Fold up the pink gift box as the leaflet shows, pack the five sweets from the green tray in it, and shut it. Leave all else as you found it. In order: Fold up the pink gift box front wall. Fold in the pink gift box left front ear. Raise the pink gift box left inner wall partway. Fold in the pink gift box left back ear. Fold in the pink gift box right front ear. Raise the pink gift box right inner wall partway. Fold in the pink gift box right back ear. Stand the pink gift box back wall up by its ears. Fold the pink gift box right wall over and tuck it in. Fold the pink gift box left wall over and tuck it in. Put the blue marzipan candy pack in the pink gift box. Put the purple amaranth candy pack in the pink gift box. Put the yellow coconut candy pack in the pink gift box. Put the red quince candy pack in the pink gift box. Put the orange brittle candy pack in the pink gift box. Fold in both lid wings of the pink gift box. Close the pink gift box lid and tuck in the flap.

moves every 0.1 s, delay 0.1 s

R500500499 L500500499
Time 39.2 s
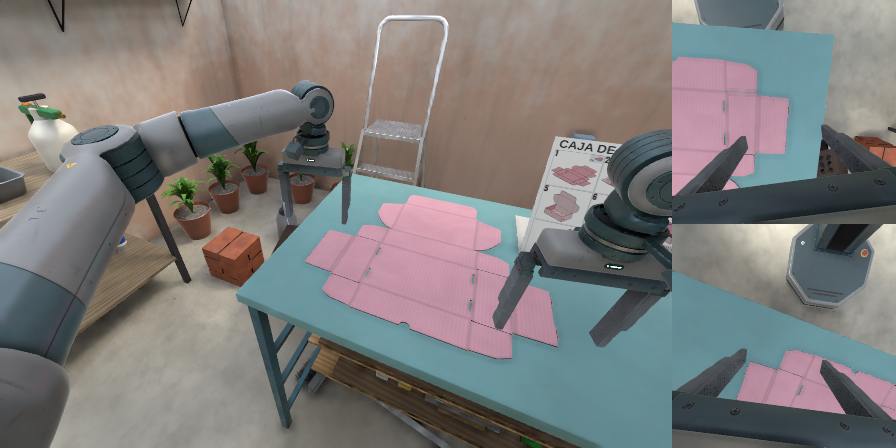C536 R583601316500600500402500521128e655545273 L490603396500600500402500521128e419547350 E512536

E490500
E464501
E431502
R499501499 E403503
E393503
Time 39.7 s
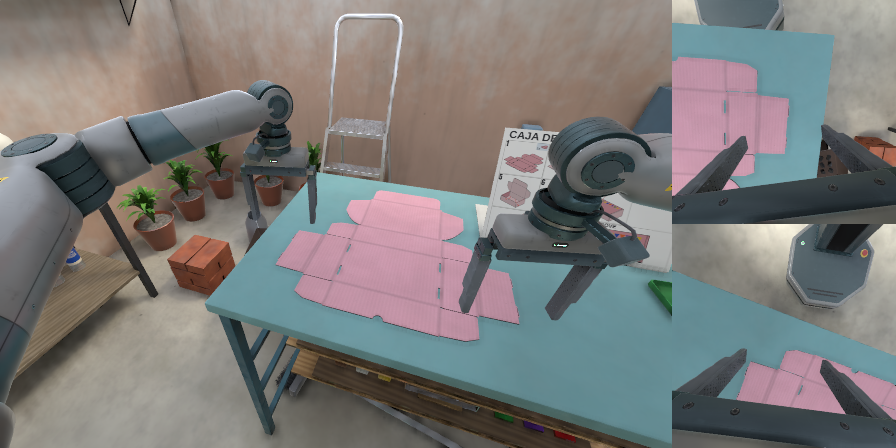C537 R562600332500600500400500499128e641545306 L453603389500600500400500499128e395547329 E499537

E404503
E434502
hold
hold
hold
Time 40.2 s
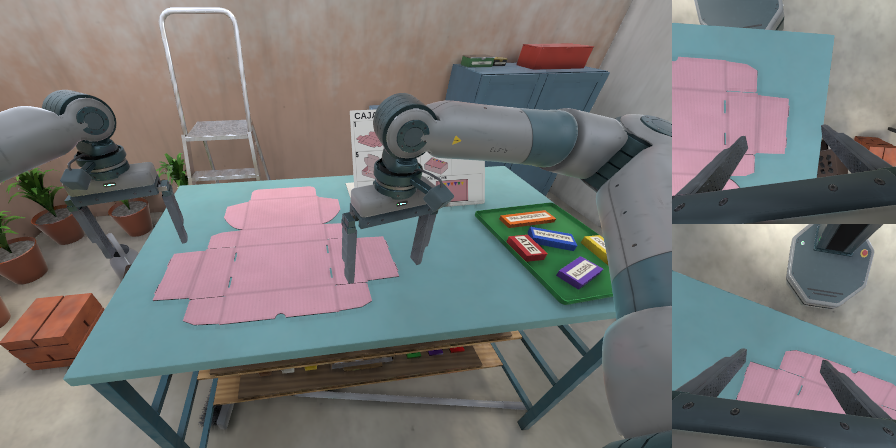C537 R523600346500600500406500465128e607545348 L402603363500600500406500465128e367547287 E480537

hold
hold
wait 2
B504500492
B513500476
B522500458
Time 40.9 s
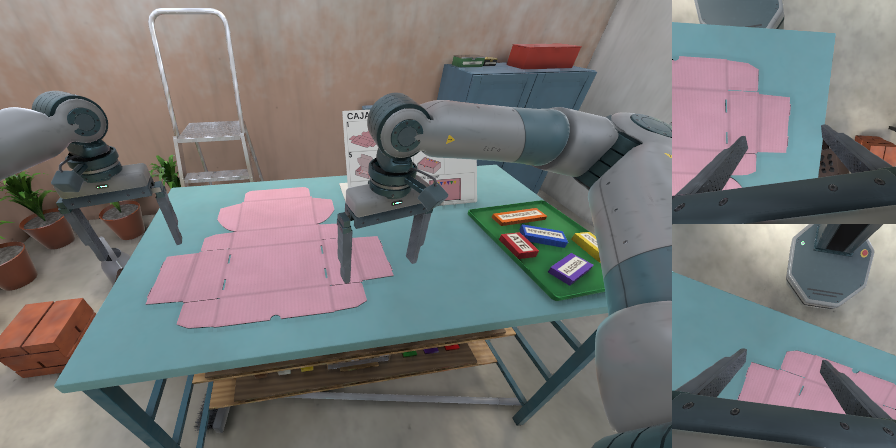C537 R523600347500600500407500464128e606545350 L401603363500600500407500465128e367547287 E479537

B528500448
B528499447
B523499456
L500499497 B514500472
hold
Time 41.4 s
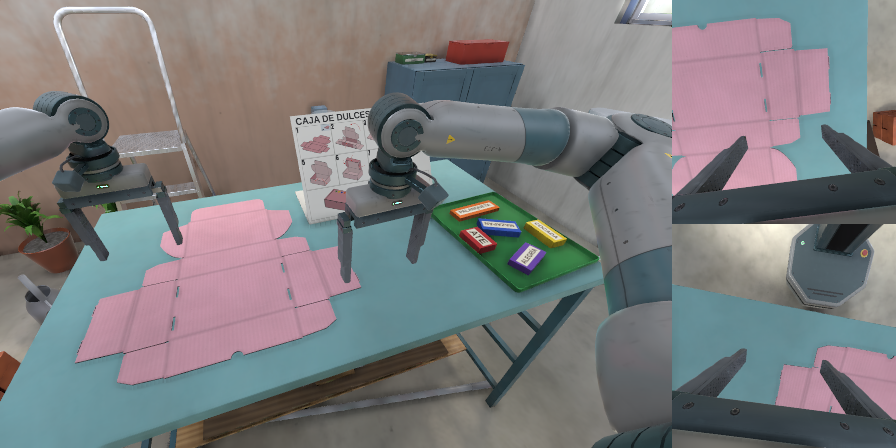C537 R523601346500600500407500465128e606545348 L401603363500600499406499465128e367547285 E479537

hold
hold
hold
hold
hold
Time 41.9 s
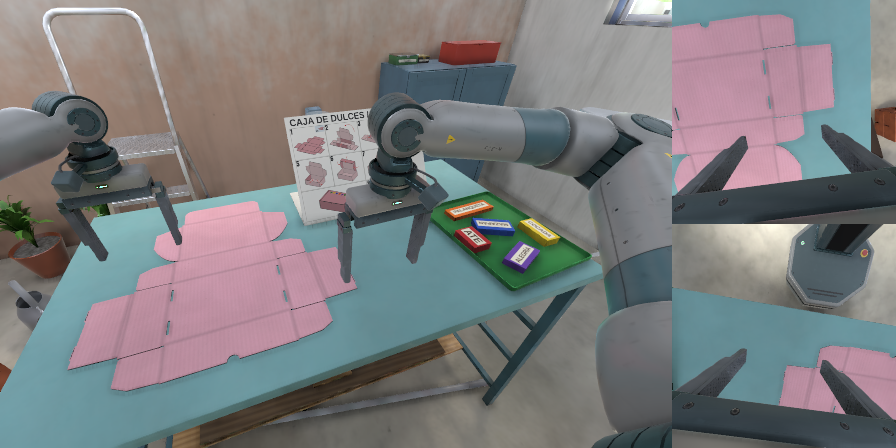C537 R523600347500600500407500465128e606545349 L401603363500600500406500465128e367547286 E479537

hold
R487503501499500503460 L508503492500508500460
R473507504498500505460 L516505485501515500460
R460510506497500507460 L523508478501523500460
R453511508497501509460 L527509475501527500484
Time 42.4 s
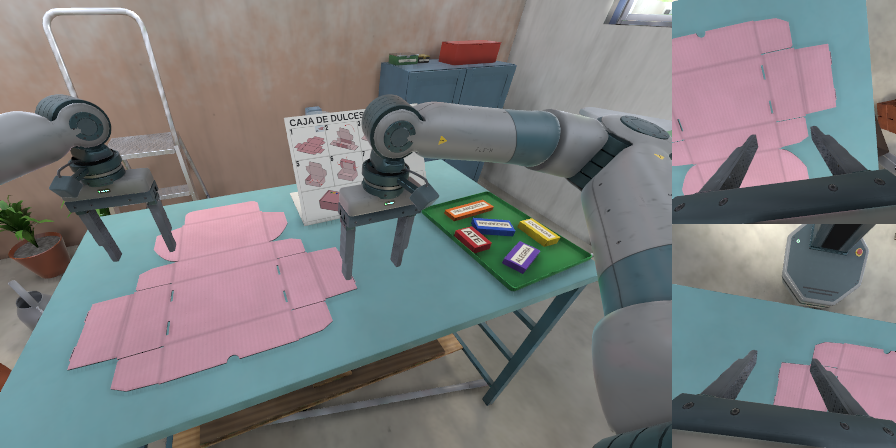C537 R515602348496600498407495465083e602546351 L405604359500600500402500478084e365548284 E479537

R445513509497501511460 L533511471501532501500
R438515510497501513460e466515514 L537512467501536501500
R432516511496501514460e464518514 L540513464500539501500
R429516512496501514485 L541514462500541501500
R428516512496501514500 L542514462500541501500e500505501
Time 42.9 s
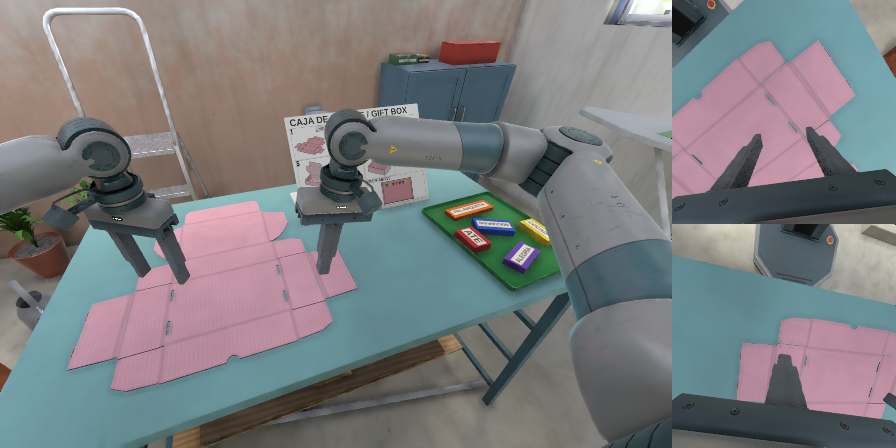C537 R489608352479597492408477467000e587553357 L420609345498600502405498531076e363551283 E479537

R428516512496500515500 L542514462500541501500
R429515512496501515500 L541513462500541501500
R431516511496501515500 L541514463500540501500
R437514511496501513500 L537512467500536501500
R444512510497501512500 L533511470500532501500
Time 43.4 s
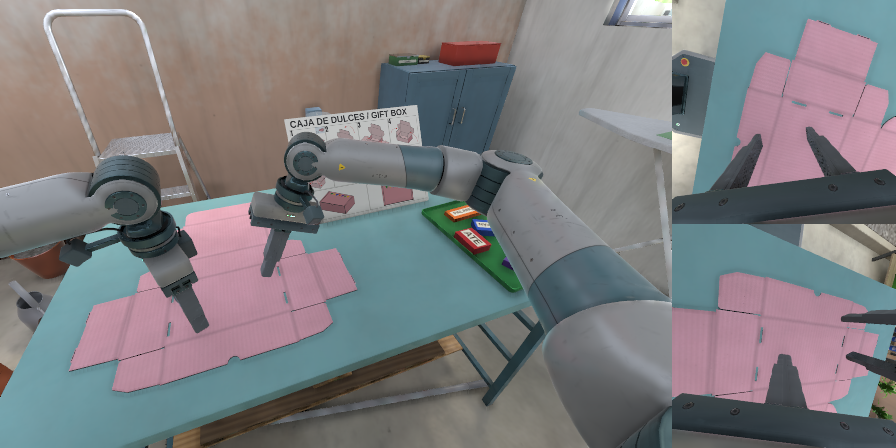C537 R459616357460590485415457470000e570565361 L438616330498600504439495579076e366555285 E479537

R452510508498501510500 L529509474500528501500
R459508507498501509500 L525508477500524501500
R473506504 L516505485500516500500
L508503492
hold
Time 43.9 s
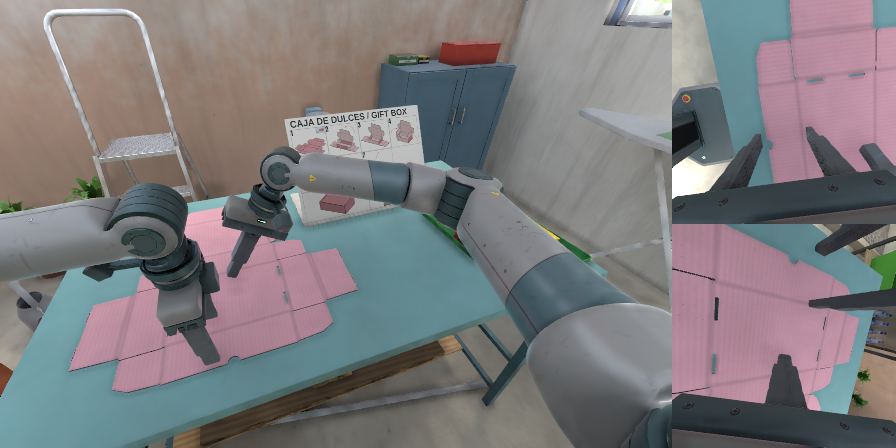C537 R443619360451585482419448472000e560571361 L447619322498600505467494594076e369557289 E479537

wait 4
L501501499
R501501499
hold
hold
hold
R500505498
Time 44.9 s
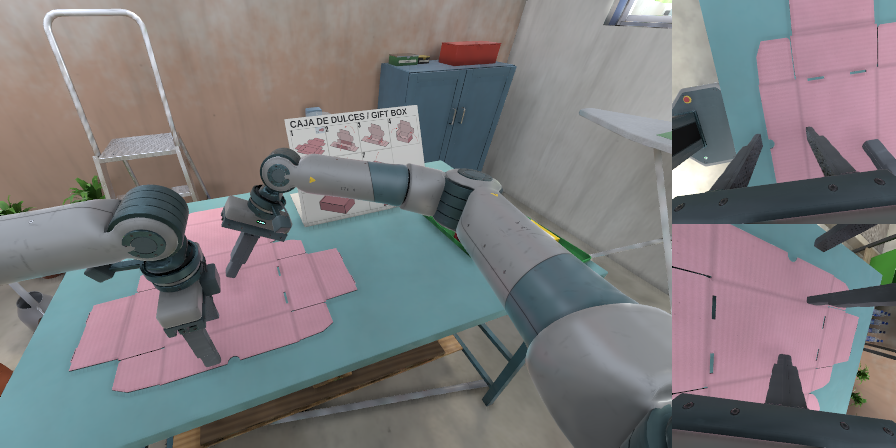C537 R443619360450585482420447472000e561572361 L447619322499600505467495594076e369557289 E479537

R500510498
R499517497
R498520497500499501500
R499520497
R500518498
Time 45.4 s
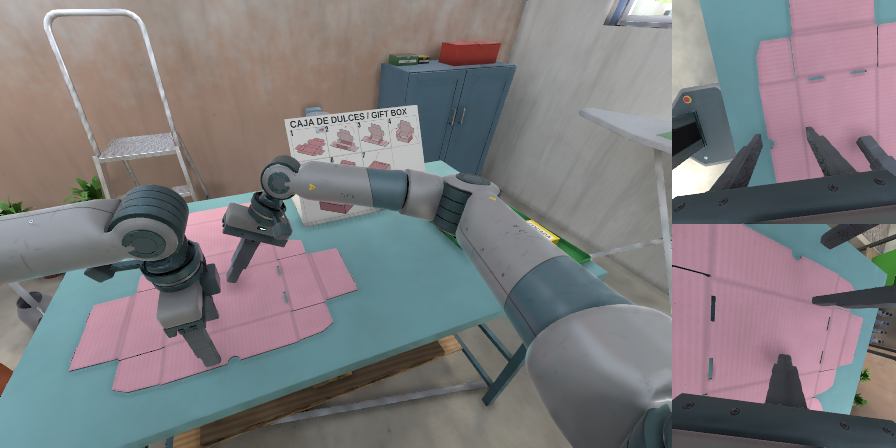C537 R443625360450585482420447472000e561575360 L447619322499600505467495594076e369557289 E479537

R500514499
R500511500
R500510500
hold
hold
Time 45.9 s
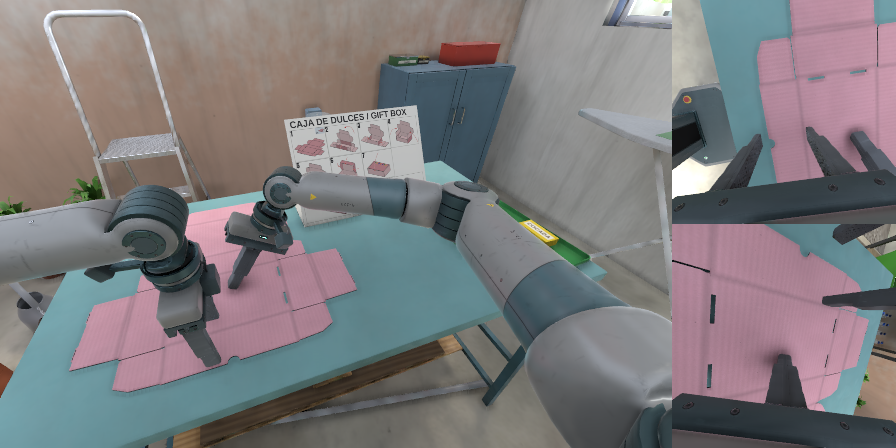C537 R443628360449584482421446471000e561577360 L447619322499600505467495594076e369557289 E479537

R500512499 L499509499
R500515500 L498517498500499501500
R500516500 L498525498
L498526499
L499521501
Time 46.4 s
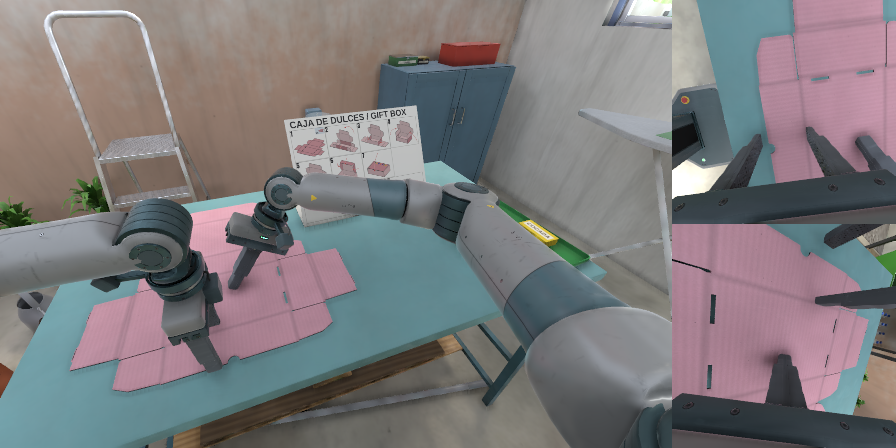C537 R443628360449584482421446471000e561578361 L447626322498600505466495594076e369562289 E479537

L498513503
L498507505
L497503507
L496502510500500500500
L495502512
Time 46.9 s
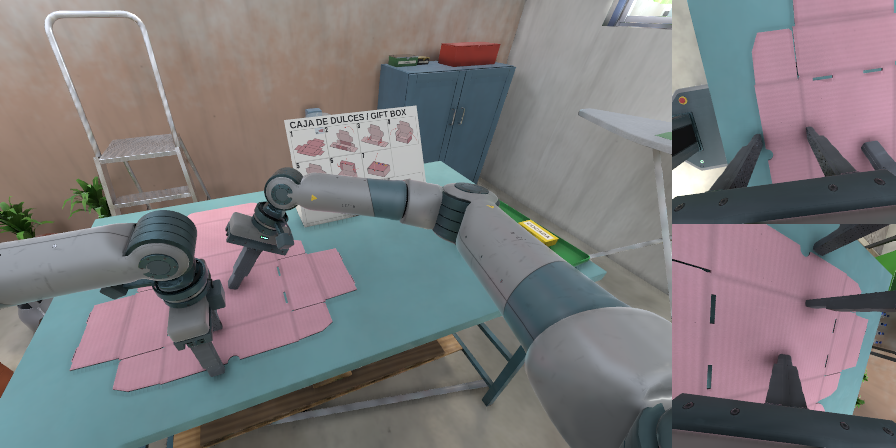C537 R443628360449584482421445471000e561578361 L446629324498600504467495594077e368564289 E479537

L496500509
R500515499 L497497508
R500515498 L498493506
L499489505
L499483506504500500500
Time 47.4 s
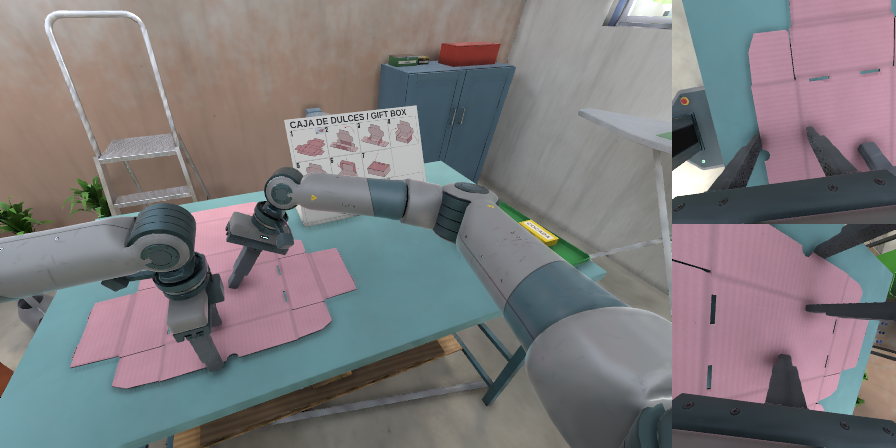C537 R443628361448584482421446471000e561578361 L445627325498600503467497594079e369563289 E479537

L498479508505500499500
L496476512507500497500
L495475516509500495500
L493475522512500494500
L491477529515501493500
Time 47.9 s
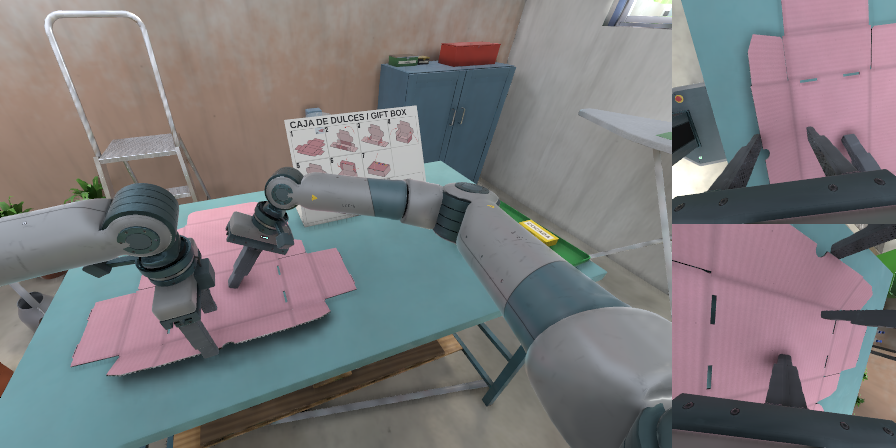C537 R443628361448584482421445471000e561578361 L444618329503599512467490594076e365558286 E479537

L489485531515501493500
L487491534515502493500
L487498536514502495500
L487503536512502496500
L488512534e497511495
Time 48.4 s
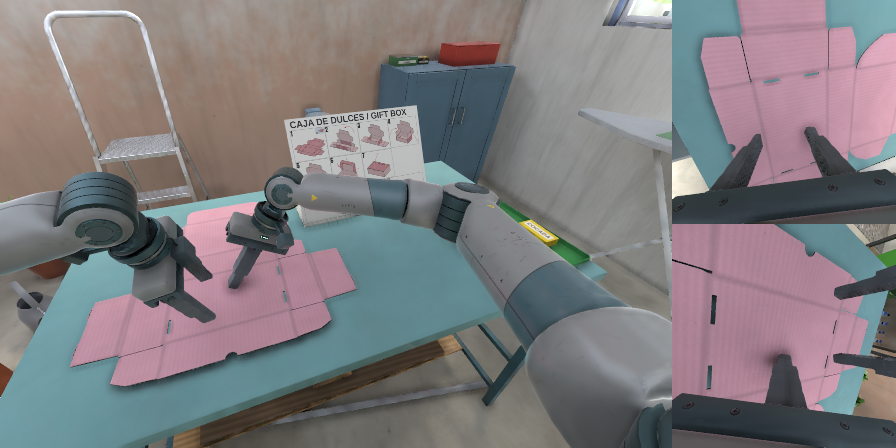C537 R443628360448584482421445471000e561578360 L439614343512594531468474591076e359561278 E479537

L489522529502500498500e501512500
L492529522497500498500
L494531515495500498500
L497526508495500498500
L498518504496500499500
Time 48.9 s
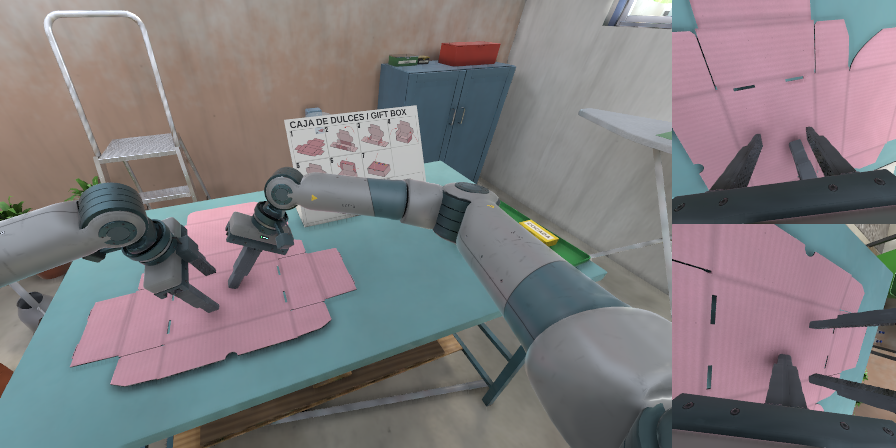C537 R443628360448584482421446471000e561578360 L436624352515595529468477592076e360567279 E479537

L499510501498500499500
L500506500
hold
L500505500
hold
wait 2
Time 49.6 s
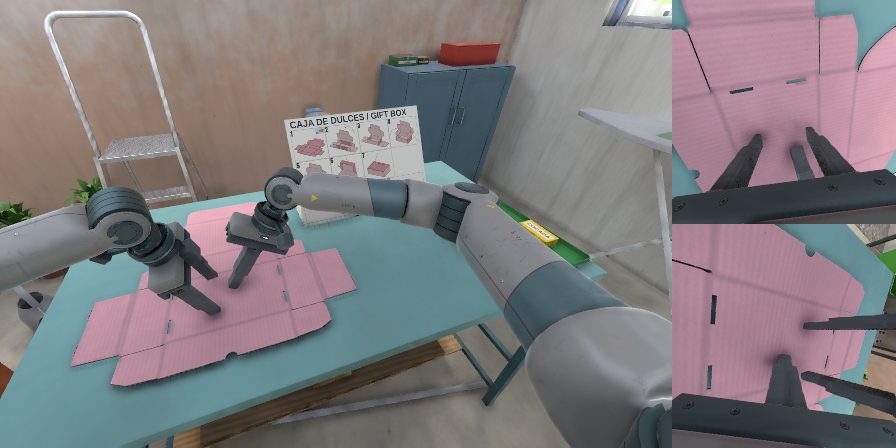C537 R443628361448584483421446471000e561578361 L435626353516595526468480592076e361568280 E479537

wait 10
L500504500
L500500500502500501500
L500493499503500501500
L502482495504500501500
L504471490505499502500
L507468481504499503500
L509470474502499505500
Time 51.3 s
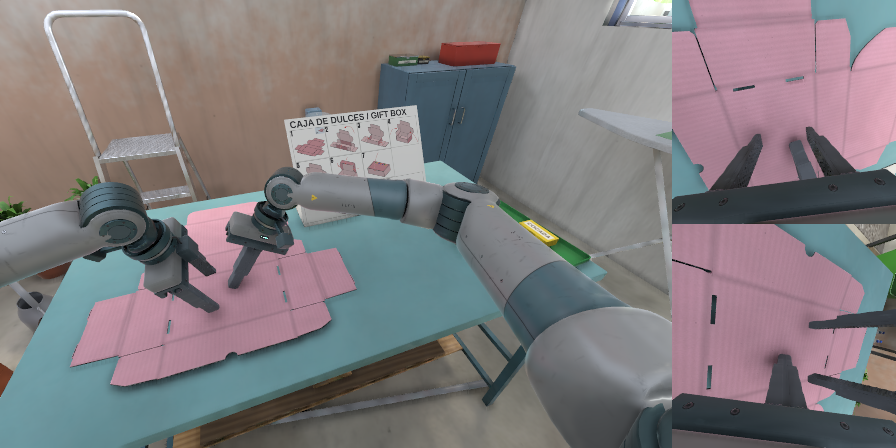C537 R443628360448584482421446471000e561578360 L436619351514594531468475591076e360564279 E479537

L512474464498499505500
L515476459494499504500
L513476462491499503500e508473509
L510475472489499502500
L505482484
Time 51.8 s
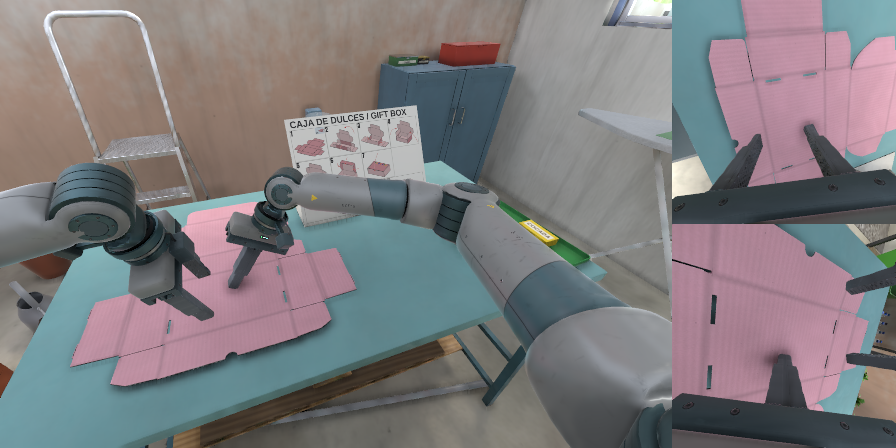C537 R443628361448584482421446471000e561578361 L441607336508596527467477592076e361553281 E479537

hold
hold
L500500500499500500500
hold
hold
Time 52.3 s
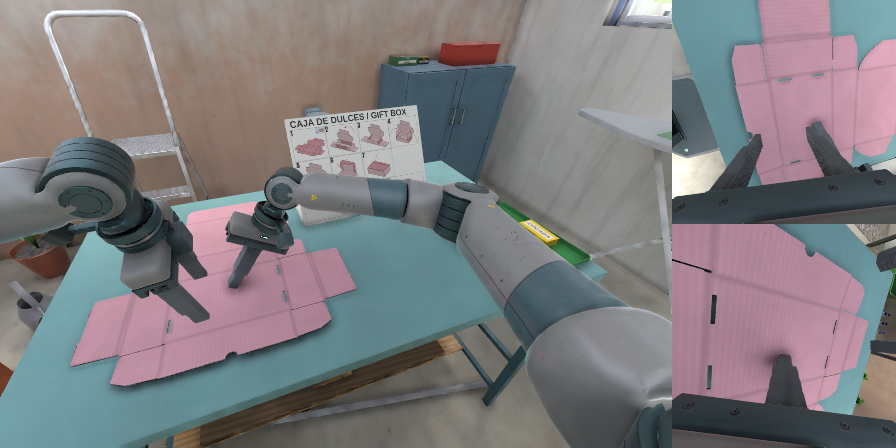C537 R443628360448584482421446471000e561578360 L442603333507598521467482593076e363551282 E479537

hold
hold
L499502500
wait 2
L502515493497500502500
L505528485494500504500
L508543476490500506500
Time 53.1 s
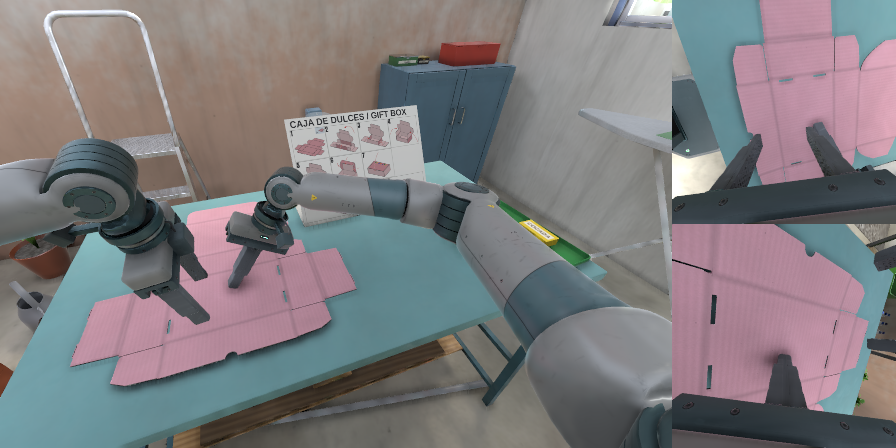C537 R443628361448584482421446471000e561578361 L443607331505598518468485593076e363552284 E479537

L508550472488499506500
L506552476490499505500
L504549484493500504500
L501536494
L499521501
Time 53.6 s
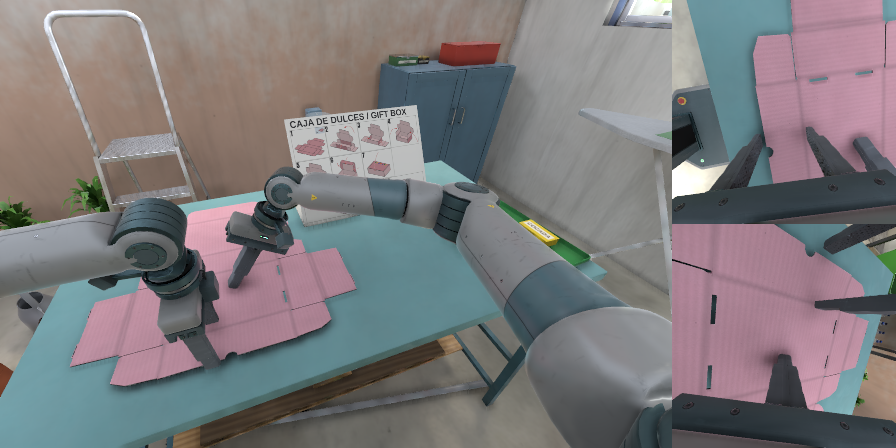C537 R443628360448584482421446471000e561578360 L445627323498600505468494595076e368563288 E479537

L498509506
L497503509
L497501509
L497498507503499501500
L498493505505499502500
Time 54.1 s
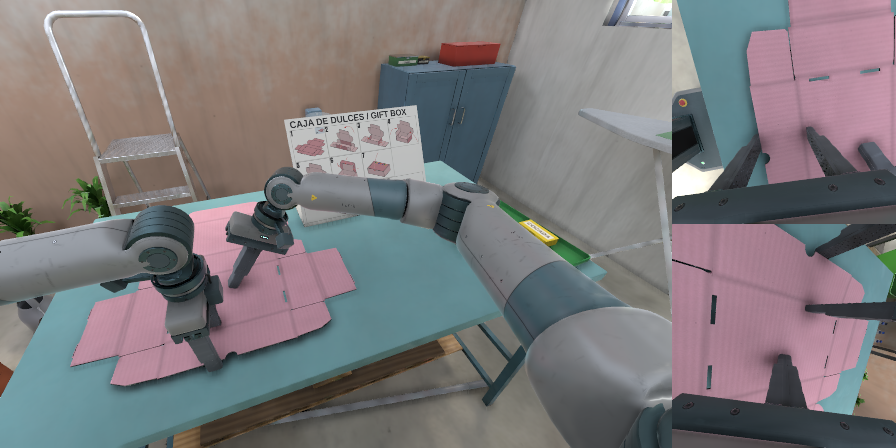C537 R443628361448584483421446471000e561578361 L445629325498600504468496595078e368564289 E479537

L498488506507500502500
L497483508507500501500
L497480510508500500500
L495477514508500498500
L494476518509501496500
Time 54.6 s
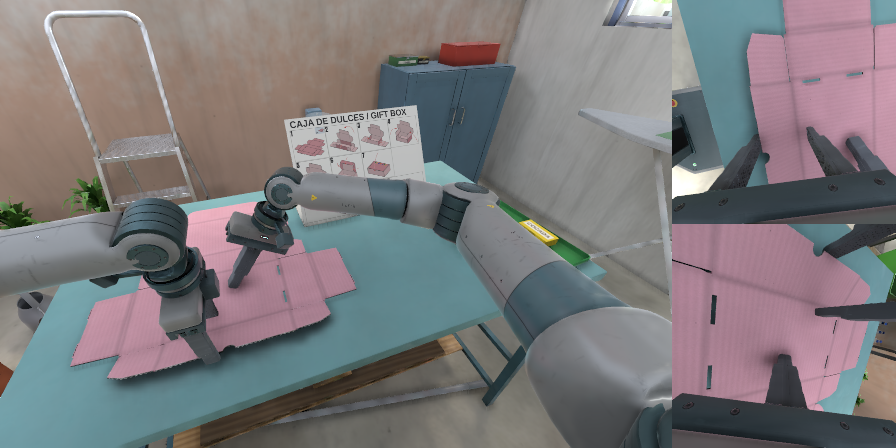C537 R442628361448584483421446471000e561578361 L444622327498599512468487594079e367559288 E479537

L492477523510501493500e484490483
L490481528511501492500
L488486534512502492500
L487492536511502492500
L489496528508502494500
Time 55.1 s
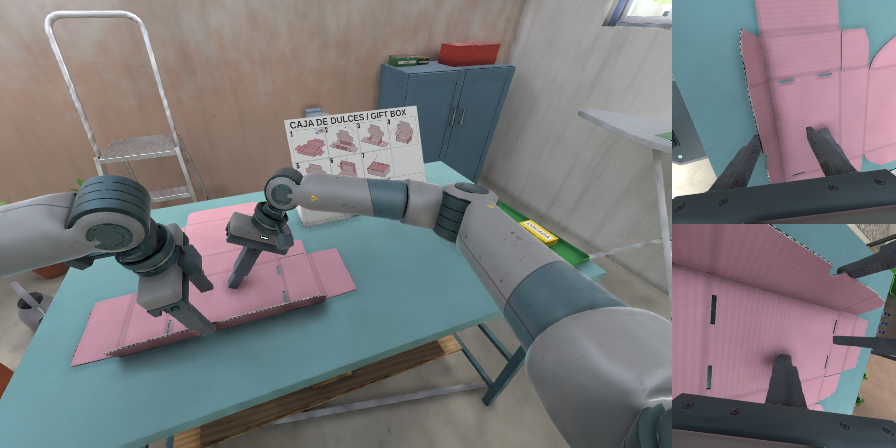C537 R442628361448584483421445471000e561578361 L441614338509596525469479592077e361558281 E479537

hold
hold
hold
hold
L495502513505501500500
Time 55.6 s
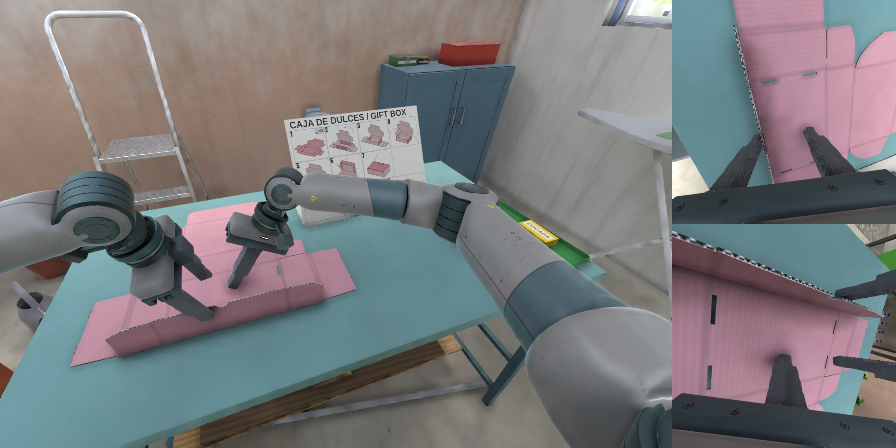C537 R442628361448584483421445471000e561578361 L439613341512595528469477592077e359560279 E479537

L491505525507501499500
L488514532
L489523531502500499500
L491530524498500499500
L494532517496500498500
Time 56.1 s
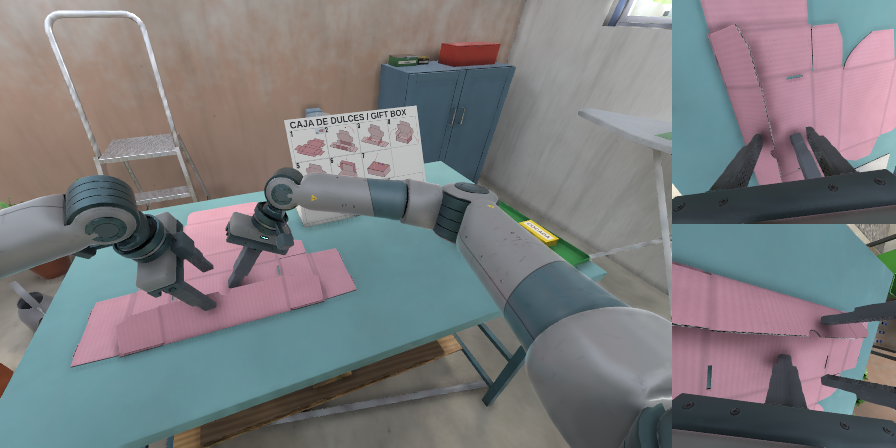C537 R443628361448584483421446471000e561578361 L436618351515594531469475592078e359564279 E479537

L495532513496500499500
L495532511
L496530509501499501500
hold
L496527507
